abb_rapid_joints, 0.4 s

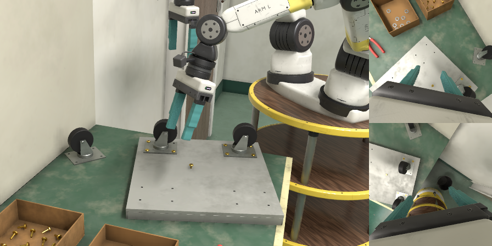R joints -8 14 -5 105 -9 62 8, 538 -159 291, 0 0 -100, 0 -100 0, 110. L joints 29 44 48 94 -59 50 45, 713 154 179, 30 1 -95, 5 -100 0, 64. Camera 1245 1061 655, -47 -79 -40, -87 49 6
T_ROB_R: MoveAbsJ [-8.3,13.9,-4.7,105.0,-9.2,61.9,8.1], vmax, fine, tool0;
T_ROB_R: g_MoveTo 110.0;
T_ROB_L: MoveAbsJ [29.0,43.8,47.7,94.0,-59.5,50.3,44.9], vmax, fine, tool0;
T_ROB_L: g_MoveTo 64.3;

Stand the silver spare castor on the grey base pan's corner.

T_ROB_L: MoveAbsJ [16.0,47.4,41.8,93.3,-72.0,45.2,63.2], vmax, fine, tool0;
